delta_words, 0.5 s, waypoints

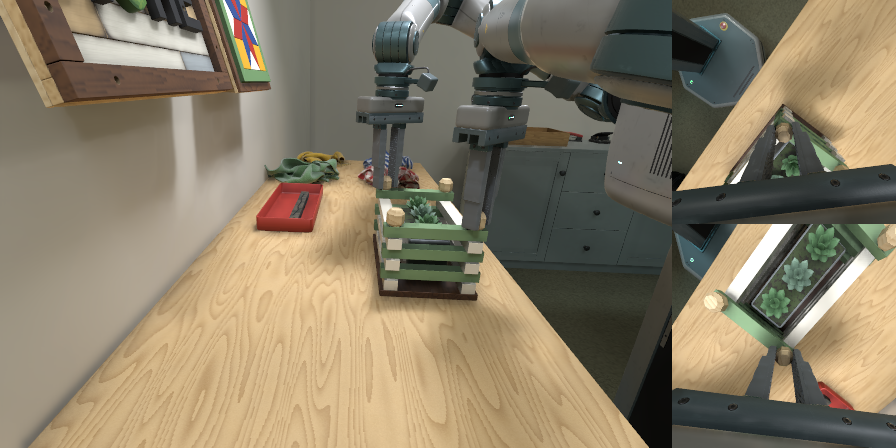R 107 191 762, 0 100 0, -87 0 -49, 25. L 222 191 546, 0 100 0, -73 0 -69, 27. Base. Camera 1127, 1 35 94, 100 -3 0

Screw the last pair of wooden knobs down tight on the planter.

R right 0 cw 12 close 25 L down 1 cw 12 close 27 B500500500
